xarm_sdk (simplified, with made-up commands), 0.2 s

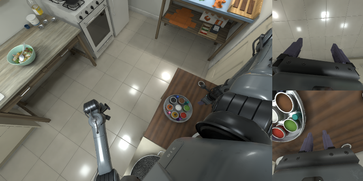R -18 -570 98, 0 0 -100, -10 -100 0, 32. L 462 33 149, 0 0 -100, 0 100 0, 94. Base. Camera 199 -40 940, 25 -26 -93, -72 -69 0
right.set_servo_cartesian([-17.8, -570.2, 98.4, -179.8, -0.1, -5.6])
right.set_gripper_position(293)
left.set_servo_cartesian([462.2, 33.0, 149.0, -180.0, 0.0, 180.0])
left.set_gripper_position(850)
base.move(0.0, 0.0, 0.0)

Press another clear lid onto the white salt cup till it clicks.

right.set_servo_cartesian([-62.3, -601.9, 98.4, -179.8, -0.2, -5.6])
left.set_servo_cartesian([462.2, 33.0, 148.9, -180.0, 0.0, 180.0])
base.move(0.0, -0.1, 0.0)
